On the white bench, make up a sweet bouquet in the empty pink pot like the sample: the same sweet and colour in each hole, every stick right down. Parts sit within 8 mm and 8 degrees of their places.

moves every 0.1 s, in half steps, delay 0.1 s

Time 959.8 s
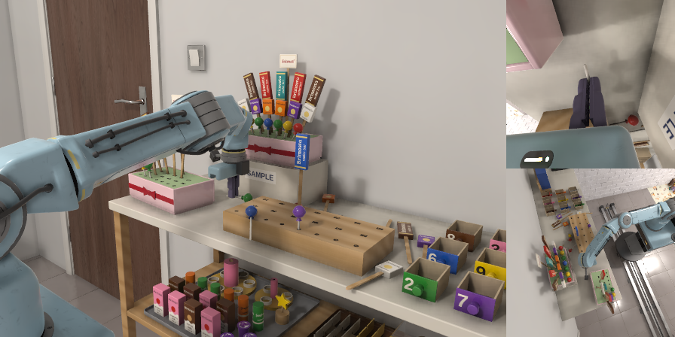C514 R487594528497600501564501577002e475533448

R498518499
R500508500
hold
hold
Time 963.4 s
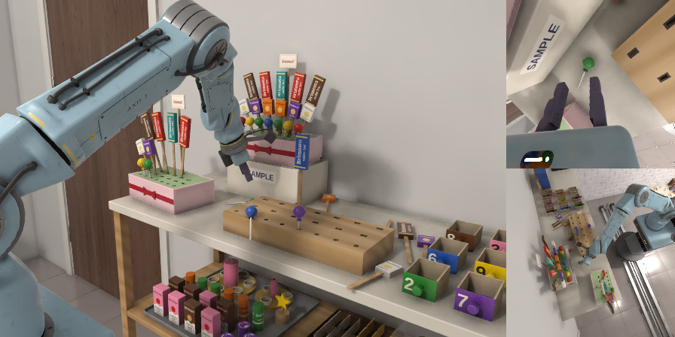C514 R497577518528591530518526405033e478494429

R491518482501548549500
R493524486497542547500
R497532491497530539500e543550490
R502542497497518529500e547566491
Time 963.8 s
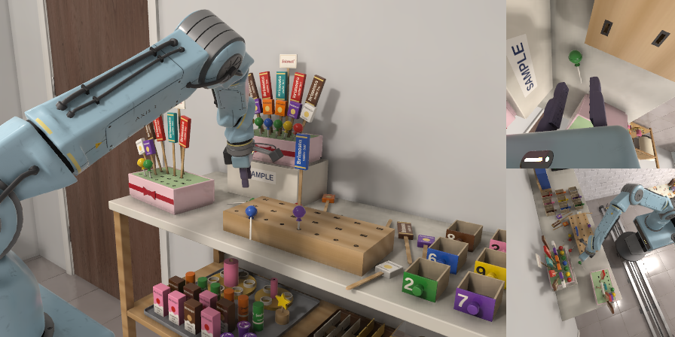C514 R495581514505597524476525406033e485502427

R506540499498510521500e537558496
R502522501e517532500
R500504500e504508501
hold
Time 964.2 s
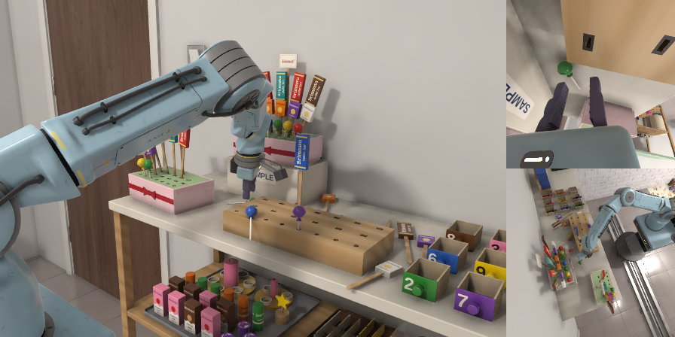C514 R496587514494597523467520408033e490510426

hold
R502492511495492487500
R505486525487484472500
R505486532482474466500
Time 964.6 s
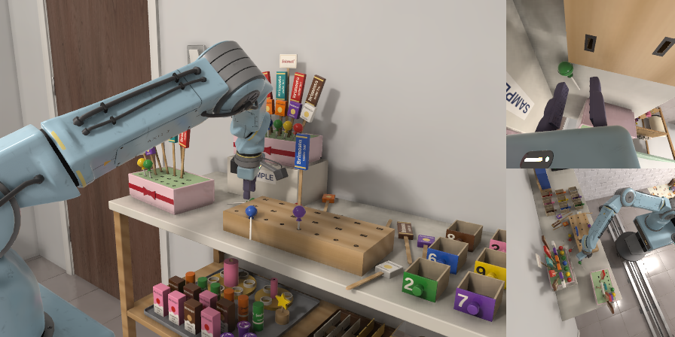C514 R496586516500598521472520406033e486509431

R507492529482466466500
R509506523484470474500
R506516516486478481500
R504514508492490490500
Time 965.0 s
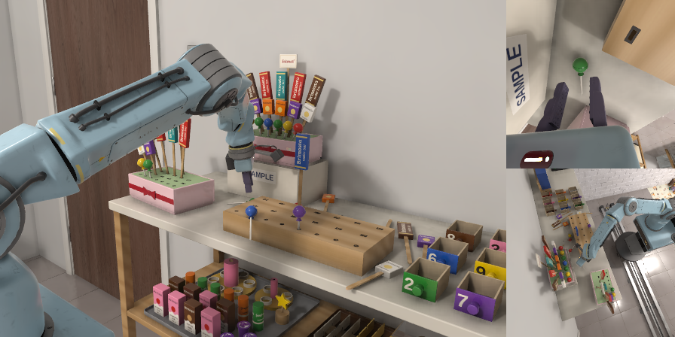C514 R498586521518598510497511401033e479512440

R502504501
R503500499500500500500
hold
hold
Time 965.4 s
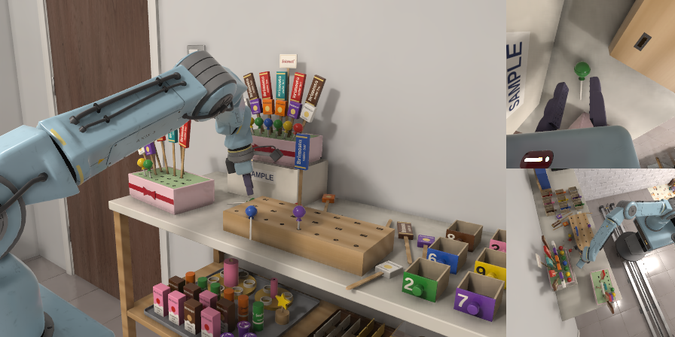C514 R499588522520598509500509400033e478513441

R498504499
R498514499
R504530501
R508540503
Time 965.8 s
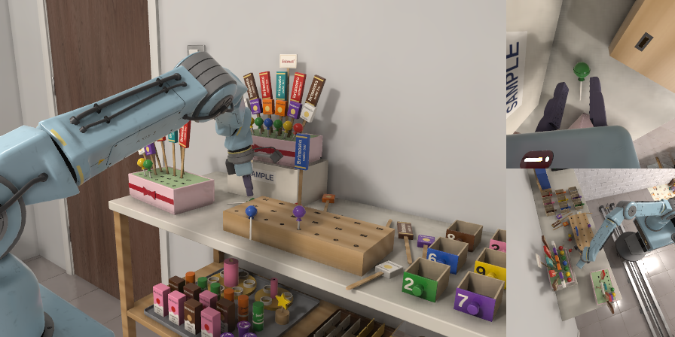C514 R498590522520598509500509400033e478515441

R508538503
R506528502501500498500
R504518501
R502510501
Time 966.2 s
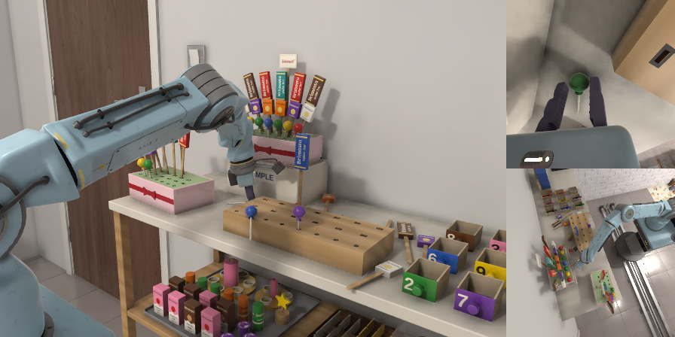C514 R500597522521597509500509400033e479519442

hold
hold
R500500500500500500489
hold
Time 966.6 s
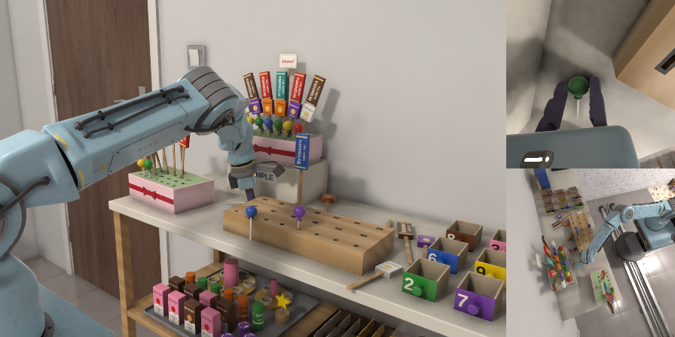C514 R500598522521597509500509400033e479519442

hold
hold
R500500500500500500493
hold
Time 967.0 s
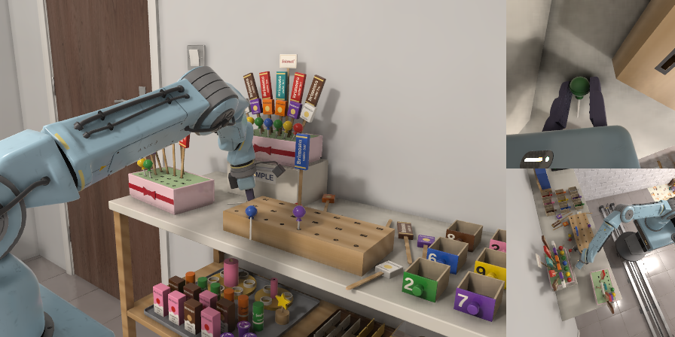C514 R500598523521597509500509400026e479519442

R500498500
R498492499
R497484498
R494472498
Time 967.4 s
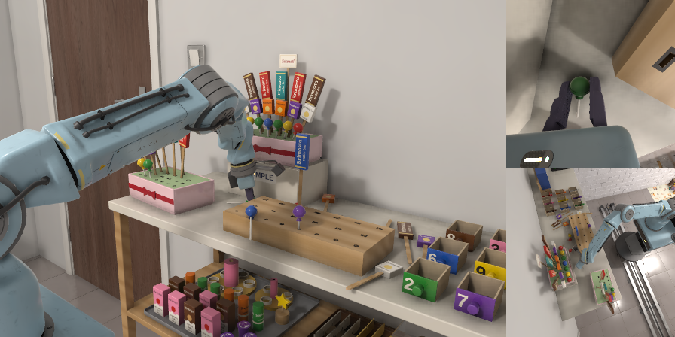C514 R500596522521597509500509400026e479518442

R492462497
R492454497
R492452497
R494470498
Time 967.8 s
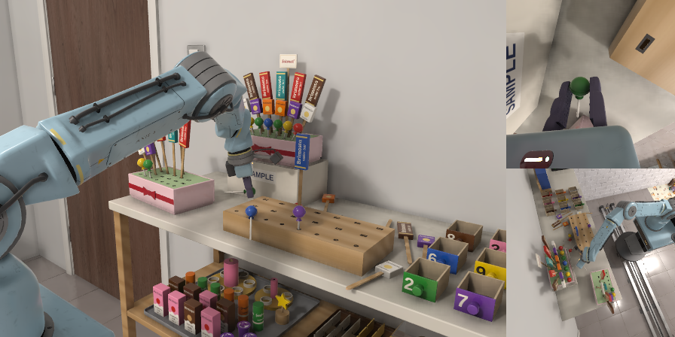C514 R498587522521597509500509400026e478512440

hold
hold
hold
R507472507502484482500e497482493
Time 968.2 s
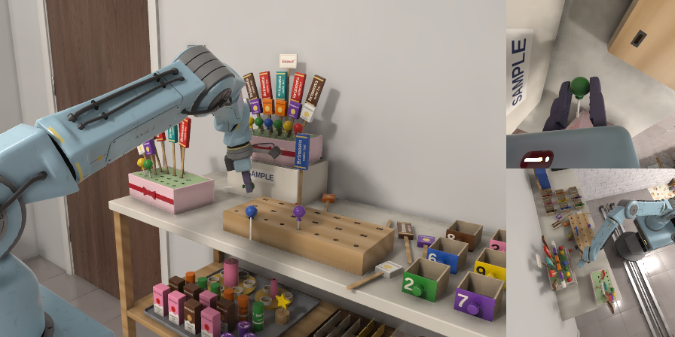C514 R498586522521597509500509400026e477511440

R513446513503468463500
R508436513502454451500
R502442511497444444500
R496448509492438444500
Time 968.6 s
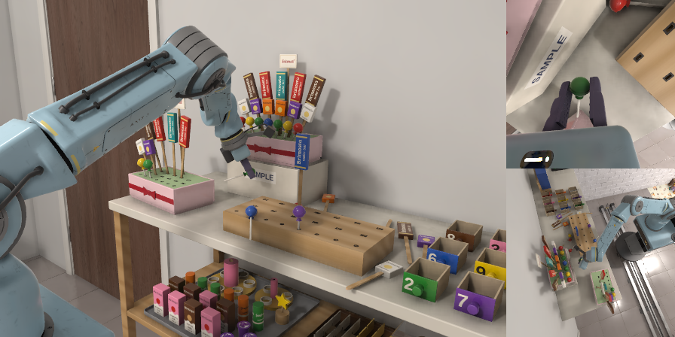C514 R500574524547585521534504406026e473500438

R489450509489436444500
R486454507487436448500e487458479
R484454506484434448500e495462475
R482458505483434447500e498466474
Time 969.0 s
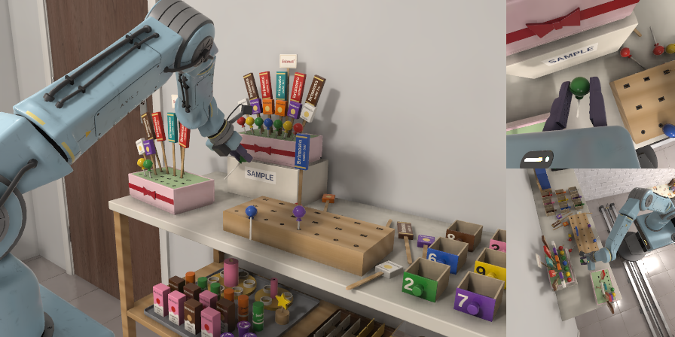C514 R497563526563565542571475434026e470490433

R475460505482436449500e498468474
R472462503479436449500
R471462500479436449500
R467466499477434448500
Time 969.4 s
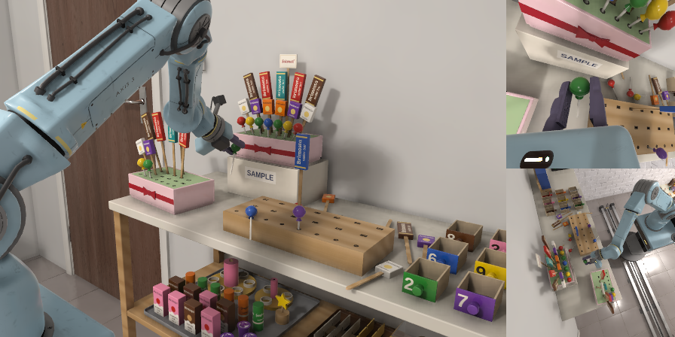C514 R491555526559549564576439478026e469483427

R465470498474436449500
R463474497473438448500
R465476495471440447500
R464480492469442445500e487472477
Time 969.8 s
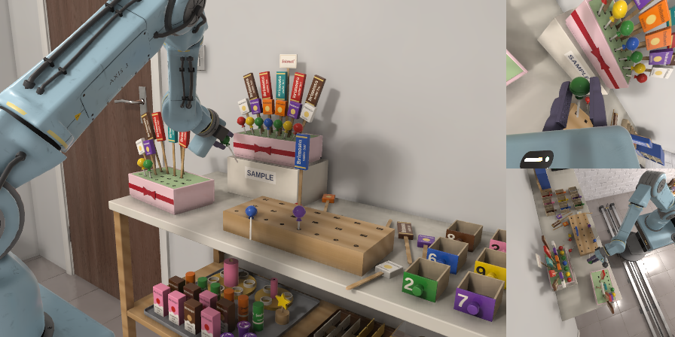C514 R483549525542543579545414523026e467476421

R462482491468444447500
R462486491467444446500
R462486491468446444500
R465488491468446444500
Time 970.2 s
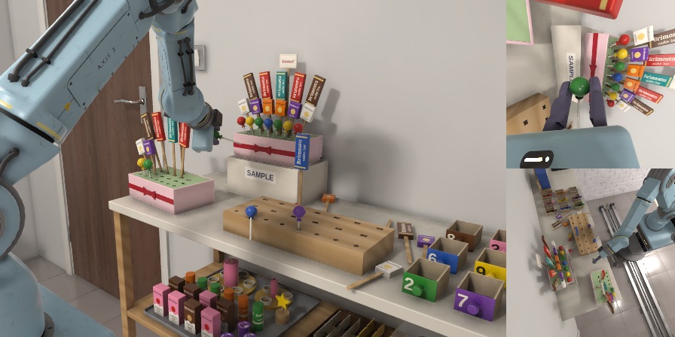C514 R475546523527549583491415553026e461469418

R465488491466448443500
R465488488466446443500
R465488488466446443500
R470490487466448443500
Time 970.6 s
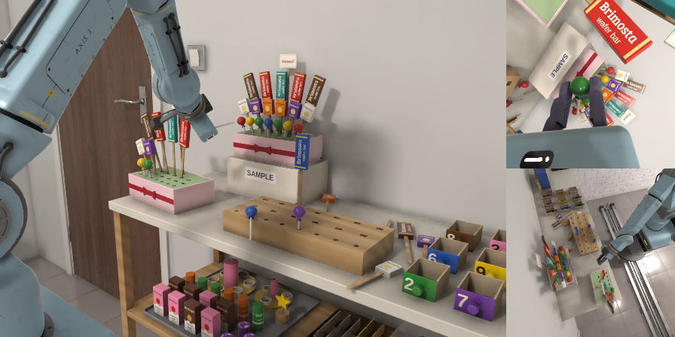C514 R467543521516560578437445555026e449463417

R466488489466448443500
R467490488465450445500
R470490487463448444500
R472490488462448443500
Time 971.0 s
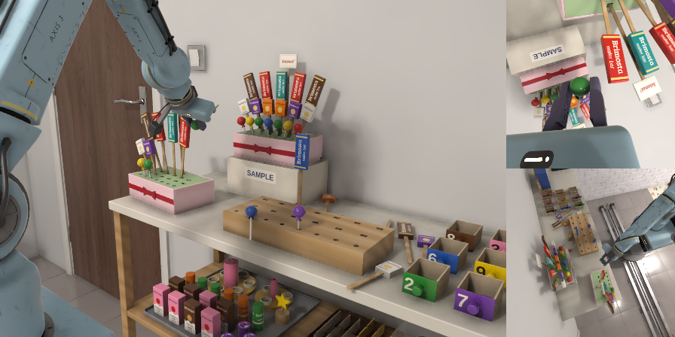C514 R459541518516574565404498527026e435459418

R475494488462452443500
R475494490460452441500
R478494490459454443500
R481498492456456444500
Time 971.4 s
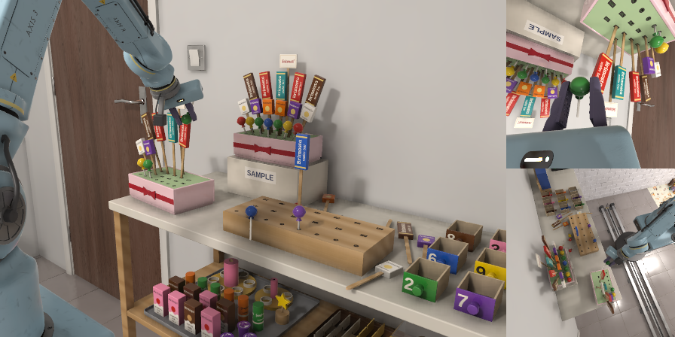C514 R455540515529582549410541485026e422459421

R481502497456458441500
R484508499454460440500
R486512500454462440500
R489516502453464441500
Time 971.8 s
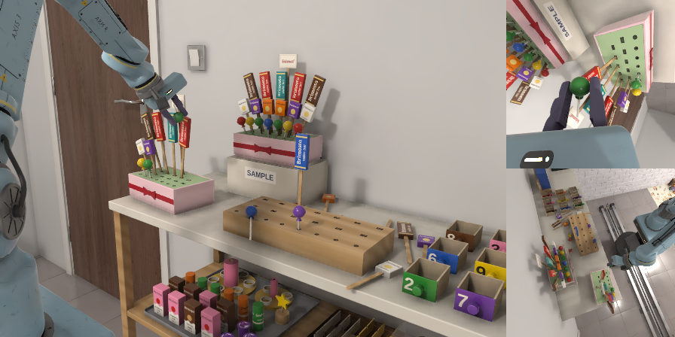C514 R452542515550579536440561449026e410463426

R489518505451464437500
R492518509452468439500
R490520510451470437500
R492522512449472436500
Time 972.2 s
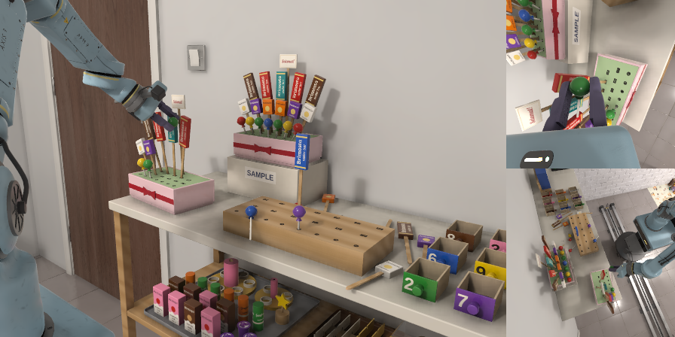C514 R450546516575561525485553417026e396472435

R491524513449472436500
R490524515448474438500
R488526514448476438500
R487530515449478439500
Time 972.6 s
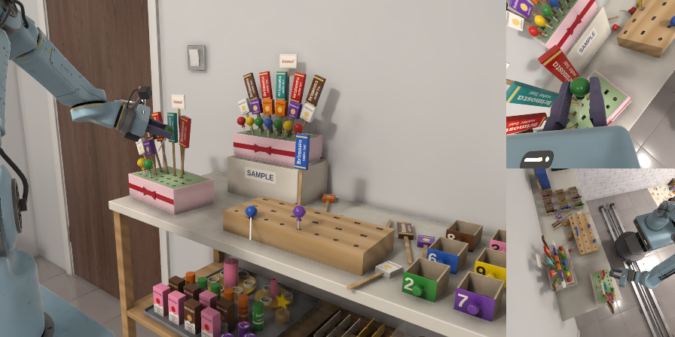C514 R448551519592531524520515403026e382488443

R487534515455480445500
R488542514466486458500
R492546509476492472500
R494528505488496485500
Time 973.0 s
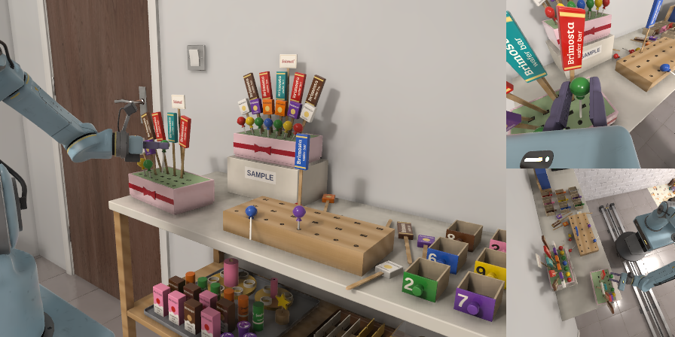C514 R446560522595507529530480407026e372504449

R499510502
hold
hold
R501504498508502506500
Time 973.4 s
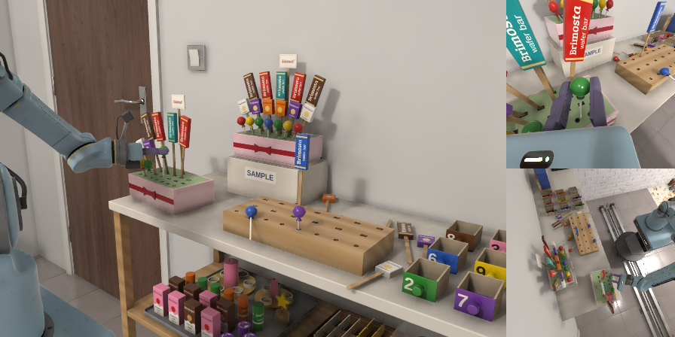C514 R446561522595505530530478407026e371506449

R499508497514502507500
R500506500511500505500
hold
R500500500
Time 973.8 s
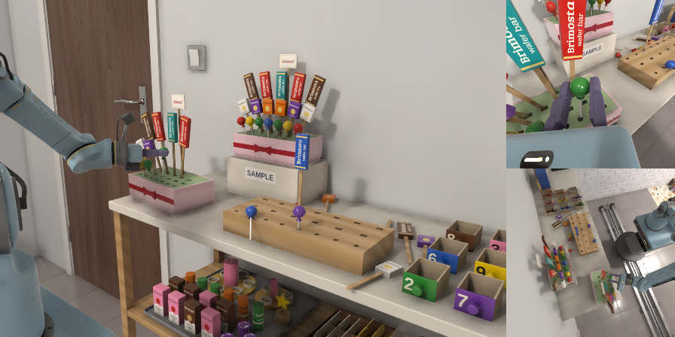C514 R446562522595507530530486406026e371506449

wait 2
R500500500501502496500
R499498502502502494500
R497498501502500494500
hold
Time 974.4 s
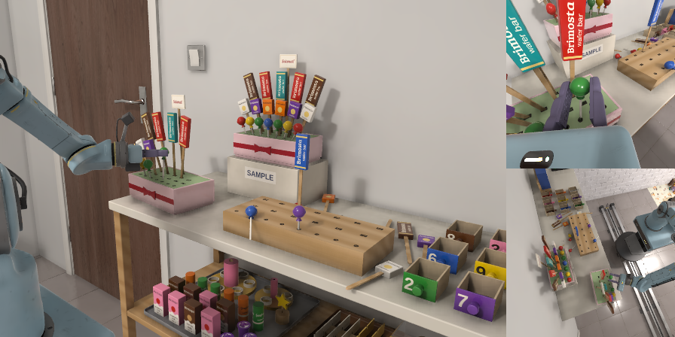C514 R446562522596504529529486405026e370508449

R500500500
hold
hold
R500504500
R499508502
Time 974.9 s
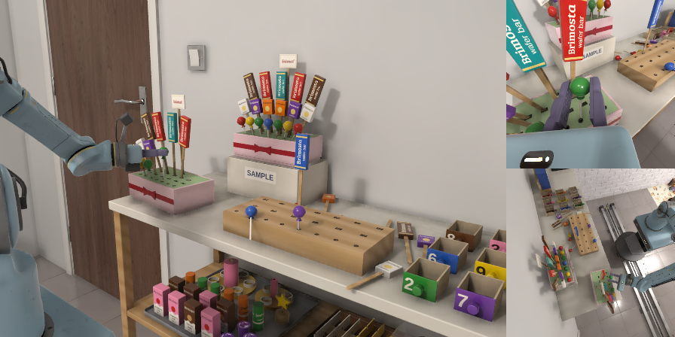C514 R445562522596503529529486405026e370509450

R499512502
R499518502
R498528503
R497534505
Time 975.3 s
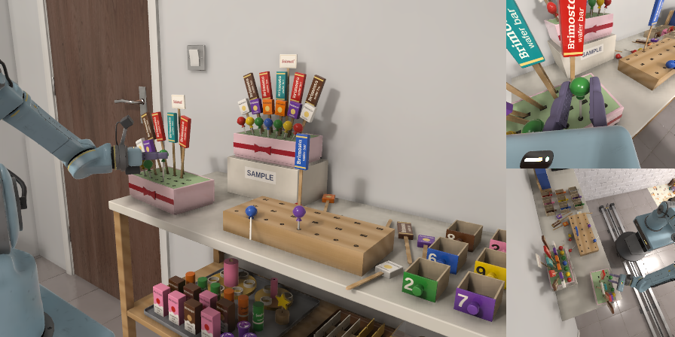C514 R445565522596503529529486405026e370512451

R495536504
R495532504
R498522503
R499512502
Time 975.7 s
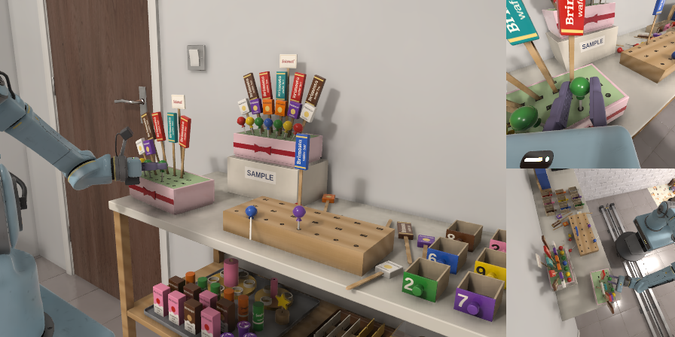C514 R444572523596503529529486405026e370517453

hold
hold
hold
R500500500500500500510
R500500500500500500505
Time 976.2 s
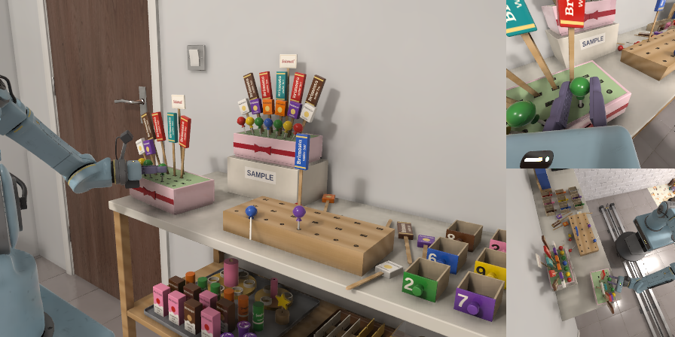C514 R444573523596503529529486405026e370518453

hold
hold
hold
hold
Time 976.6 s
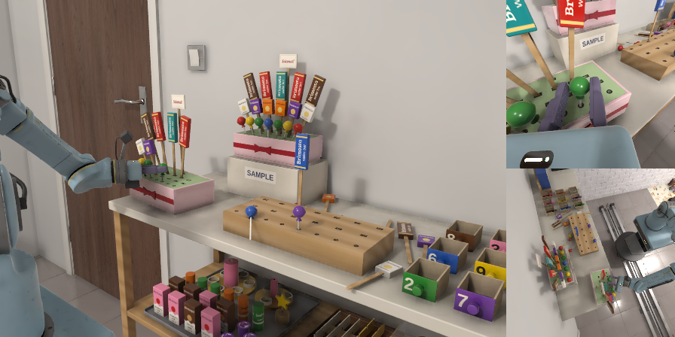C514 R444573523596503529529486405031e370518453

R492500497
R481500492
R467498488
R457498485
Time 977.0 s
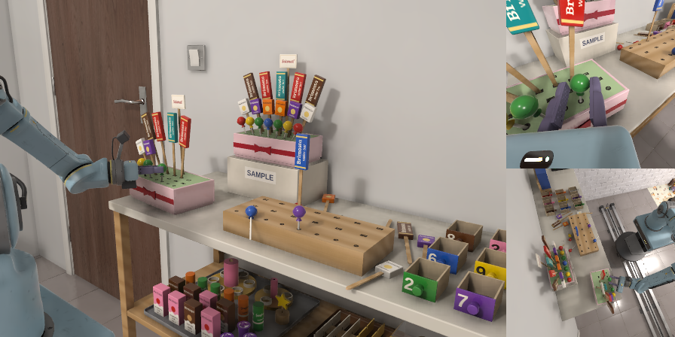C514 R440573522596503529529486405031e367517451

R459482479498498506500
R473456469495494511500
R514440466490490518500
R565444472486488524500
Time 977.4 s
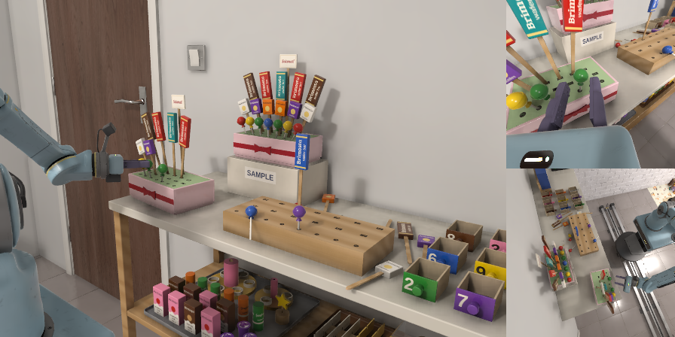C514 R437563515593514534536484408031e365503444

R604464479481488528508
R619486484478486529500
R620504490476484528500
R623516494476484528500
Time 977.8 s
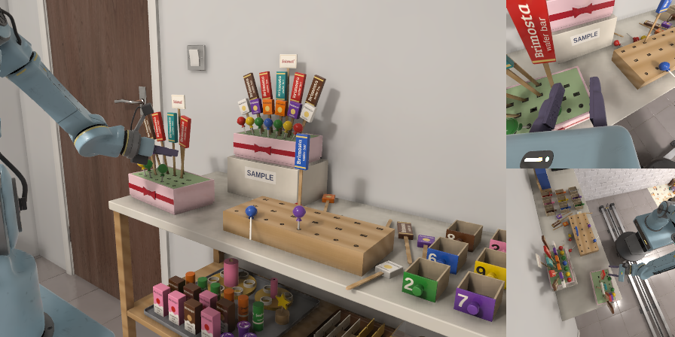C514 R459561513585536539548479415039e385485443

R615522494478484526500
R599522497481484521500
R580518499486486517500
R563514499490490515500
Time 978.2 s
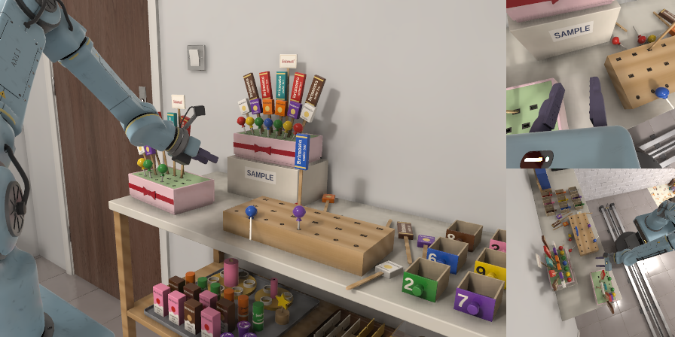C514 R481565512573554542561477424039e405481445

R540510498493494510500
R517504500
hold
R500500500500500500500
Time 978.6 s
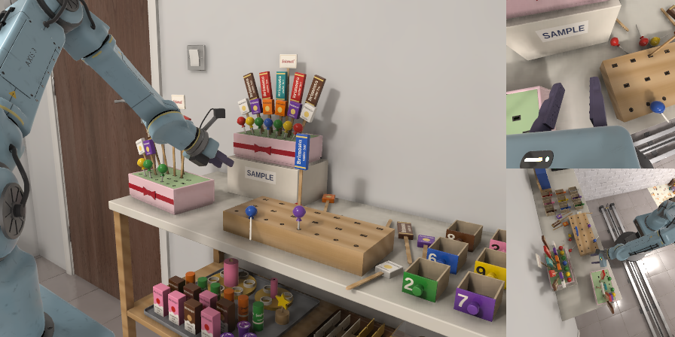C514 R486567512569559542564478427039e411481445

hold
B500497500
B500489500
B500476500
B500463500
B500452499
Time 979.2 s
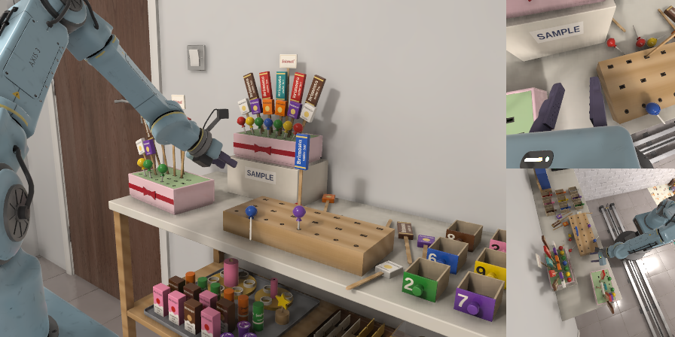C514 R492567507569559542564477427039e418481440

B500445499
B499441499
B499439500
B500440500
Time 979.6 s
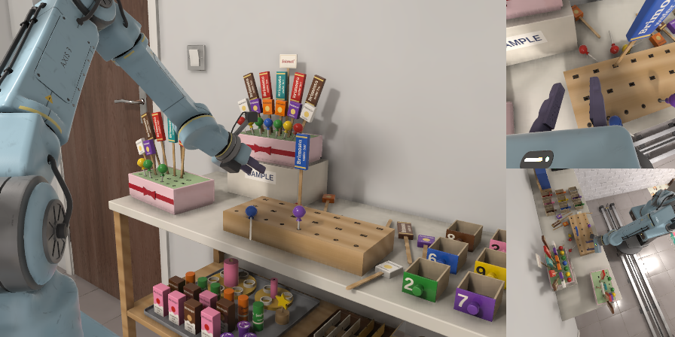C514 R511567492569559542564477426039e438481424

B500445499
B500451499
B500462500
B500474500
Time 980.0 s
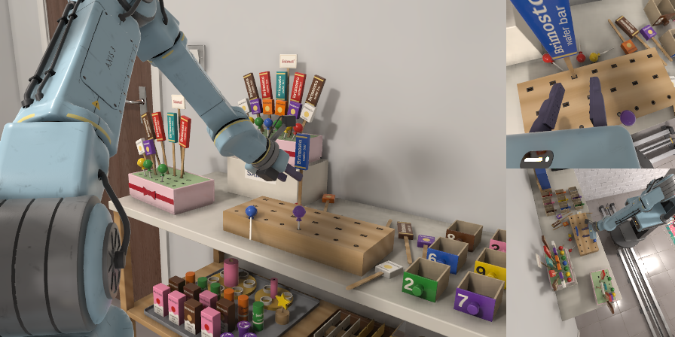C514 R529566477569559542564478426039e455481410

B500486500
hold
hold
hold
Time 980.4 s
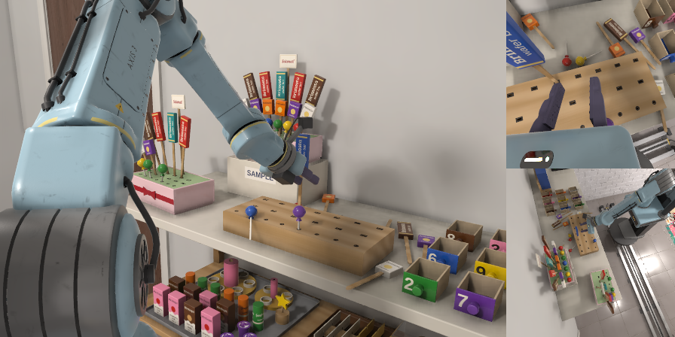C514 R533567474569559542564478426039e458481408

hold
hold
hold
R527506499497494505500
R558512500490488510500
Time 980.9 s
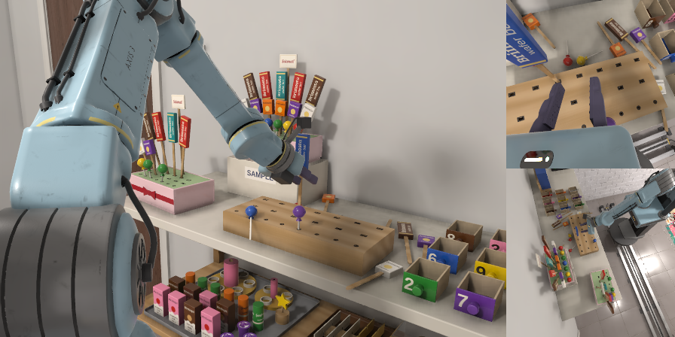C514 R533567474569559542564478427039e460481408

R585518500489484517500
R597524500488480518500
R605526499488478521500
R604528500490478522500
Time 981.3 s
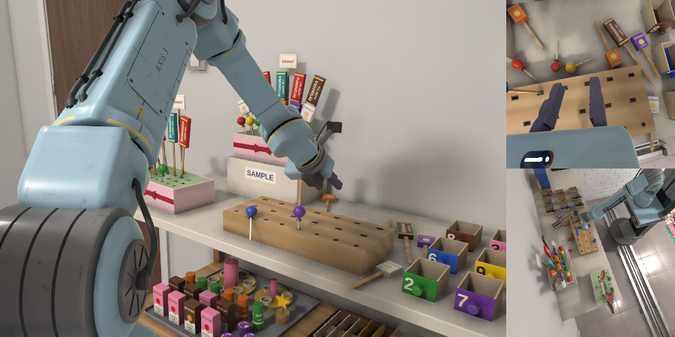C514 R552571474556570545575480437039e483483407

R608528501491476520500
R610532502494472520500
R607536503497470519500
R603540505498470518500
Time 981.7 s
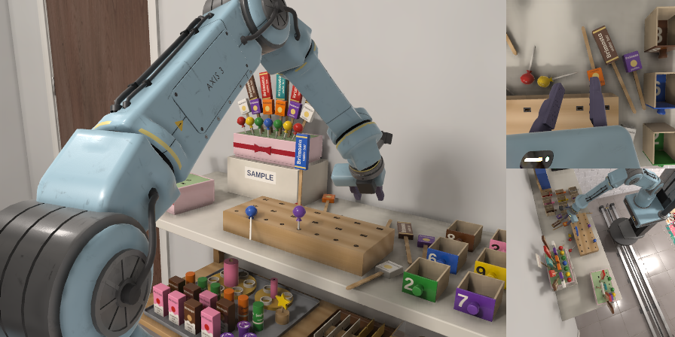C514 R575577475535580549588490454039e508494404

R583542510500474514500
R558542515502480511500
R535538519503486507500
R518534520501492506500
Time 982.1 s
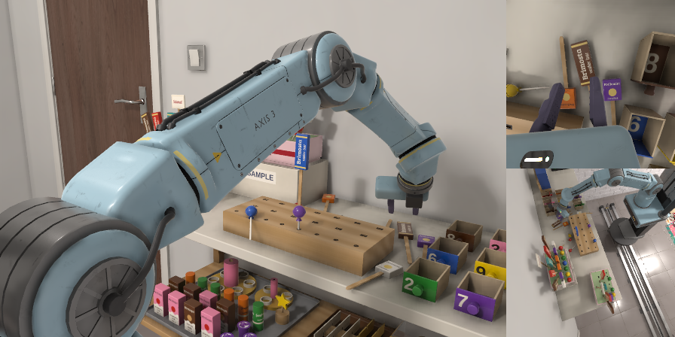C514 R591586477518582554595499470039e525512402

R507520514
hold
hold
hold
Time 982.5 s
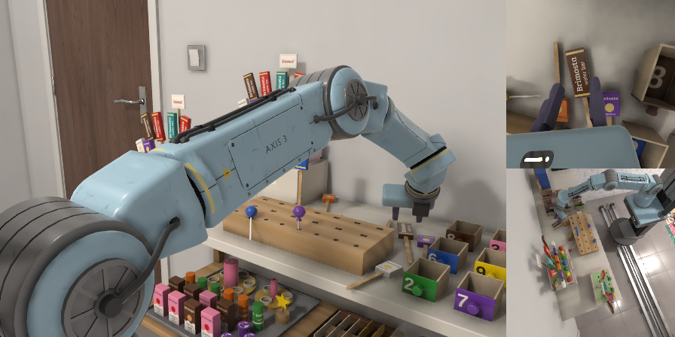C514 R593589479515582555596501472039e527517403

R499506504503498499500
R498512511
R502524518
R505534525
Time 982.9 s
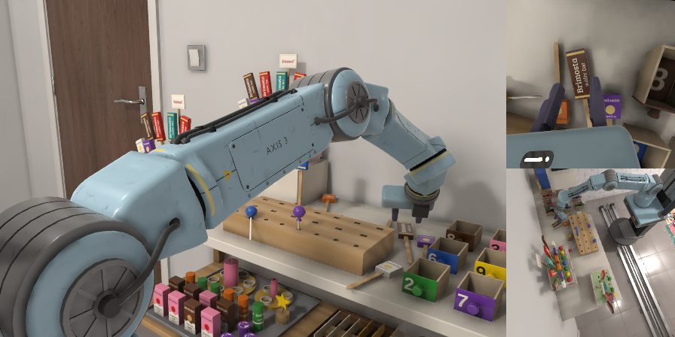C514 R593592481515582556596501473039e527520403

R506534523
R503524517
R500512510
R501508506
